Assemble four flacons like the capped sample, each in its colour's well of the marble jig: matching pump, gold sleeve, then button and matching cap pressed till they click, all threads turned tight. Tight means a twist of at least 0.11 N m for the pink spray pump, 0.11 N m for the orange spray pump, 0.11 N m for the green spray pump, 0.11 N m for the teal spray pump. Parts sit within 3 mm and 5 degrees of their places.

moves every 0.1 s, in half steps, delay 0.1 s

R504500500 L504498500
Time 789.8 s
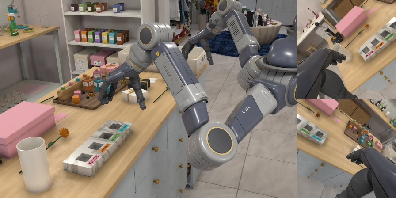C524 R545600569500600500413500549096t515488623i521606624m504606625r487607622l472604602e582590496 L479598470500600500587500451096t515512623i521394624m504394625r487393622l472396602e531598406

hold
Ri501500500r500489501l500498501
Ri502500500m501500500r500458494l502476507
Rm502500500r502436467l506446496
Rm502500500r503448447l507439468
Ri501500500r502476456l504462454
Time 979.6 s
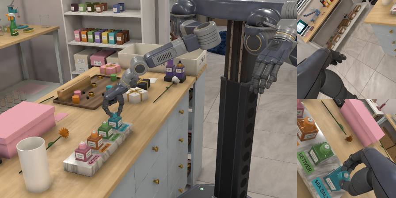C524 R458657572499600503400499496016t514531625i523562625m507562626r490543556l478541551e557580580 L587596493500600500575500566096t515512623i521394624m504394625r487393622l472396602e660599523

R500502504500572498500t504521493m499488495
R500502504500582500500e468552499
R500502504500594500500
R500502504500602498500e410510488
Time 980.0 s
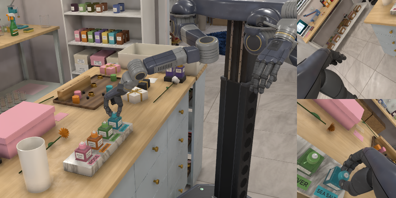C524 R458657572501600504411499546016t514531625i523562625m506562626r490543556l478541551e556593581 L587596493500600500575500566096t515512623i521394624m504394625r487393622l472396602e660599523

R500502504500604498500
R500502504500602498500e388490500
R500502504498592498500
R500500504498572498500
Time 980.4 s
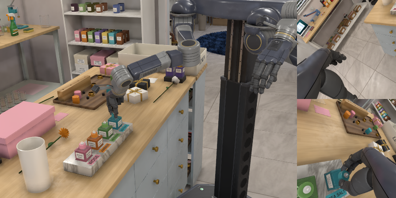C524 R457657572503600503469498595016t515531625i523562625m506562626r490543556l478541551e535594579 L587596492500600500575500566096t515512623i521394624m504394625r487393622l472396602e660599523

R500500504498538498500
R502500504498512498500
hold
hold
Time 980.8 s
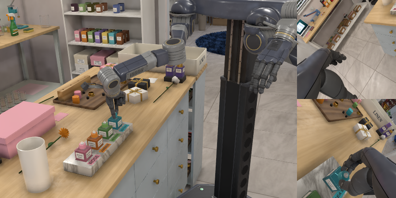C524 R457657572504600502502498600016t515531625i523562625m506562626r490543556l478541551e523593580 L587596493500600500575500566096t515512623i521394624m504394625r487393622l472396602e660599523

R500500502498498500500t502514496i499493498m500493497
R500500502498496500500t500503499i500498499m500498499
R502500504500492500500t500499500i500501500m500501500
R502500504500486500500t500498500i500503500m500502500e512496496
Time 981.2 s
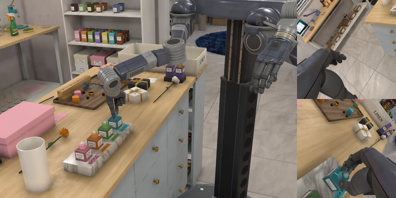C524 R457657572504600501501499600017t515530625i524562625m506562626r490543556l478541551e524593580 L587596493500600500575500566096t515512623i521394624m504394625r487393622l472396602e660599523

R500500502500464500500t500497500i500504500m500504500
R500500502498440500500t499496500i500505500m500507500r500500501l500500501
R500500502498418500500r500499502e594508496
R502498502500404500500t500499499m500503499r500498506l501498505
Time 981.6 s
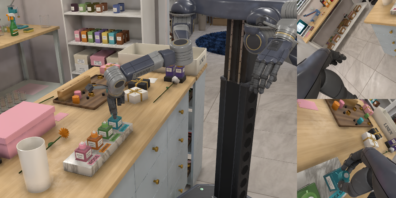C524 R457658572504600502473499596025t515526625i524566625m506566626r490543556l478542551e533594579 L587596492500600500575500566096t515512623i521394624m504394625r487393622l472396602e660599523

R502498502500398500500m500500499r500499504l500499503e594498506
R500496504498400500500t500501500m500499500l501497504
R500498504498408500500r500500502l501498503
R500500502498418500500l501499503e530446501
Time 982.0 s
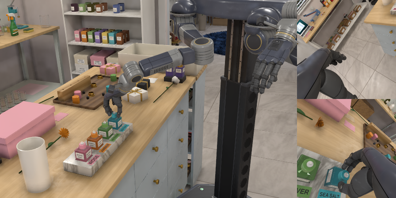C524 R458658572503600503415501552028t515525624i524568625m506569625r490541561l478540556e553593580 L587596493500600500575500566096t515512623i521394624m504394625r487393622l472396602e660599523

R500500502500428500500r500500502e502420494
R500498502500440500500r500500502
R500498504498450500500r500500502l500501501
R500498504498454500500e466440499
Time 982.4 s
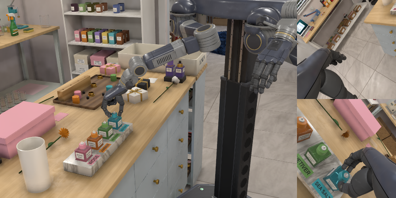C524 R458658572502600504400502500028t515525625i524568625m506569626r490541564l479539558e555578580 L587596493500600500575500566096t515512623i521394624m504394625r487393622l472396602e660599523

R500498506500452500500r500499501e474472499
R500500506500448500500r500499501e488524496
R500500504498444500500e502568492
R500498500498442502500e496584496
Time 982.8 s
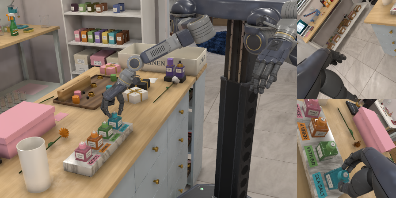C524 R457658572501600503407502464028t515525625i524568625m506569626r490540565l479539559e550573579 L587596493500600500575500566096t515512623i521394624m504394625r487393622l472396602e660599523

R500498500498430502500
R500500502496412498500
R498496502496402498500e404530500
R498498504496398498500
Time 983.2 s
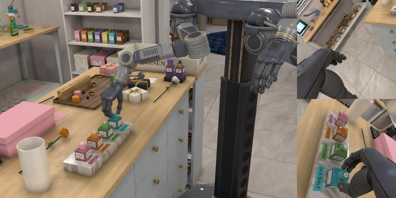C524 R458657572499600502439501421028t515525625i524568625m506569626r490540566l479539559e543588578 L587596492500600500575500566096t515512623i521394624m504394625r487393622l472396602e660599523

R500500504494404498500e404520512
R502500506494414498500e416506514
R502498504496438498500
R500498504498472500500
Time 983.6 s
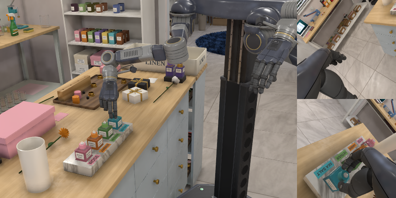C524 R457658572500600498506498400028t515525625i524568625m506569626r490540566l479539559e523592580 L587596493500600500575500566096t515512623i521394624m504394625r487393622l472396602e660599523

R500498504500494500500e490494502
hold
hold
R500500502
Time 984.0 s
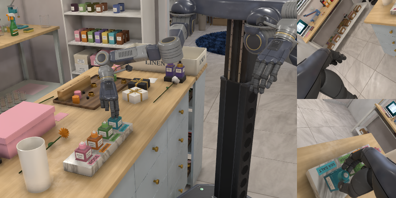C524 R457657572500600498519498402028t515525625i524568625m506569626r490540566l479539559e520591581 L587596493500600500575500566096t515512623i521394624m504394625r487393622l472396602e660599523

hold
hold
R500500502
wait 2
Rt500505500i500496500m500495500
Rt500506500i500495500m500494500
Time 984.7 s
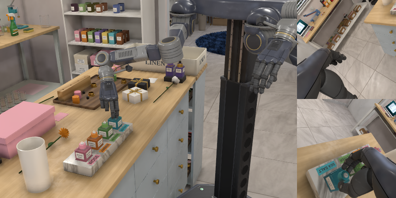C524 R457657572500600498519498402028t515525625i524568625m506569626r490540566l479539559e520591581 L587596493500600500575500566096t515512623i521394624m504394625r487393622l472396602e660599523

Rt500506500i500495500m500494500
Rt500500499i500495500m500494500
Rt500505499i500498500m500498499
Rt501513496i499495498m500495497r500500498l500500499
Rt502521494i499493497m500493496r500500497l500500497
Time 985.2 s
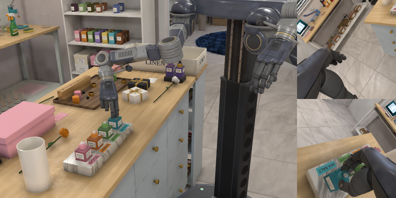C524 R457657572500600498519498402020t515528625i524563626m506562626r490540566l479539559e520591581 L587596493500600500575500566096t515512623i521394624m504394625r487393622l472396602e660599523

Rt502522493i498491497m499491496l501500497
R502500502500506500500r500500497
R502500502500530500500r500500497l501501498
R502498502500560500500i499490497m500491496l500500498e550484487
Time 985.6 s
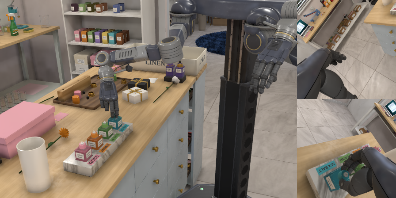C524 R457658572500600498517498401017t514531624i523564625m506562625r490540563l479539556e520591581 L587596493500600500575500566096t515512623i521394624m504394625r487393622l472396602e660599523

R502498502500584500500t504520494r500500497l500500498
R502500502500596500500l500500498e590476488
R502500502500602500500r500501497l500501498e596470494
R502500502500602502500e596460500
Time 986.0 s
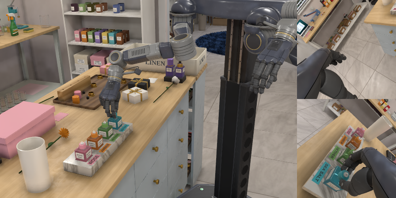C524 R457658572500600498460498409017t514531624i524563625m506562625r490540559l479540554e535587578 L587596493500600500575500566096t515512623i521394624m504394625r487393622l472396602e660599523

R502500502500588502500
R502500500500572500500r500501499l500501498e542452507
R500502502502566500500e514426508
R500500500502556500500
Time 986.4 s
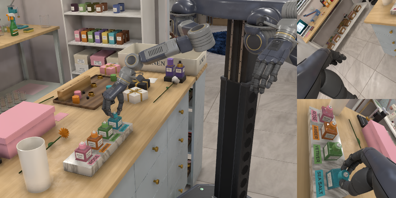C524 R458658572499600499411498454016t514531624i524563625m506562625r490541557l478541552e550578579 L587596493500600500575500566096t515512623i521394624m504394625r487393622l472396602e660599523

R500498498500546500500t504519493r499501499
R500500498500542502500e528526501
R500500500500540502500e540570499
R500500502500542500500
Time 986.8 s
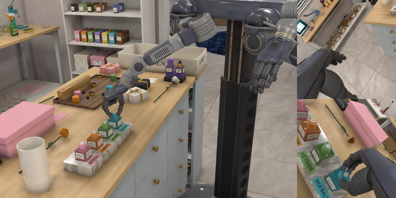C524 R458658572498600500400498490016t514531624i524563625m506562625r490542556l478541551e553571580 L587596493500600500575500566096t515512623i521394624m504394625r487393622l472396602e660599523

R500500500500552500500
R500500500500564500500
R500500502500572500500e482556500
R498500502500584500500
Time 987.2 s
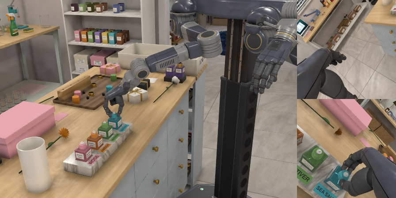C524 R458658571498600501404498529016t514531624i524564625m506562625r490542556l478542551e559589581 L587596493500600500575500566096t515512623i521394624m504394625r487393622l472396602e660599523

R498500502500598500500e428526491
R498500502500604500500
R498500502498604500500e388494494
R498500504498594498500t504519494i498489497r500501499
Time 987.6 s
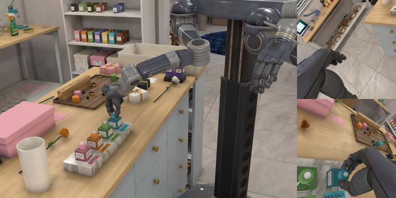C524 R458658571498600503446497584016t515531624i524564625m506562625r490542556l478542551e545595579 L587596492500600500575500566096t515512623i521394624m504394625r487393622l472396602e660599523

R498500504498580498500
R498498504498550498500
hold
hold
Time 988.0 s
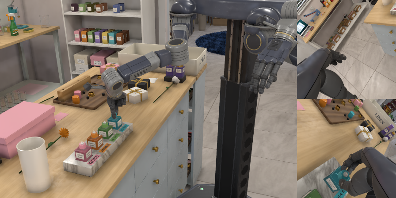C524 R457658572500600503500497600016t515531624i524564626m506562625r490543556l478542551e525593580 L587596493500600500575500566096t515512623i521394624m504394625r487393622l472396602e660599523

hold
hold
hold
Re496510502
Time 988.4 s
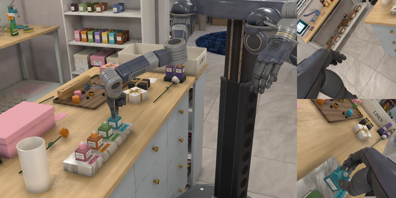C524 R457658571500600503501497600016t515531624i524564626m506562625r490543556l478542551e525593580 L587596492500600500575500566096t515512623i521394624m504394625r487393622l472396602e660599523

Re500518504
Rt502510497i499494498m500496498
R500500502500498500500t500501500i500500501m500499500
R500500502500494500500t500499500i500502500m500502500
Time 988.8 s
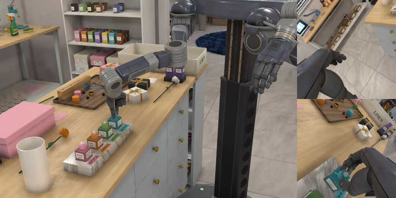C524 R457658571500600502501498600017t515531624i524564626m506562625r490543556l478542551e525595580 L587596493500600500575500566096t515512623i521394624m504394625r487393622l472396602e660599523

R500500504500492500500t500497500i500503500m500503500
R500500504498476500500t500497499i500504499m500504499
R500500504498452500500t500497500m500503500
R504500502500428500500m500502500
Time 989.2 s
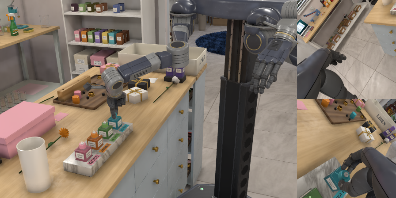C524 R457658571500600502491498600023t515528624i524567626m506566625r490543556l478542551e528596580 L587596493500600500575500566096t515512623i521394624m504394625r487393622l472396602e660599523

R504498502500410502500t500498500r500499504l500499503
R502498504500402500500t500499500i499500500r500499503
R500498504500398500500r500498507l501498506
R500498504500404502500r500499504l501499503e572504515
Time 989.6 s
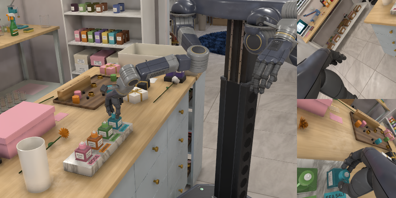C524 R458658571499600501433498574028t515526624i524569625m506568625r490542558l478541553e549603582 L587596492500600500575500566096t515512623i521394624m504394625r487393622l472396602e660599523

R500500504500416502500
R500500502500422500500r500500502l500500502
R500500504500426500500r500500502
R502500506500430500500r500500502e502512504
